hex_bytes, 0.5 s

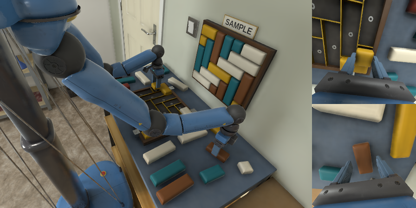R 326 694 487, 1 100 0, 72 -1 70, 71. L 28 672 959, 0 100 0, -46 0 89, 48. Base. Camera 741, 3 66 75, 100 -4 0

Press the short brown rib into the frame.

8028048CB806805800AC88047FA91D800800800990800800800
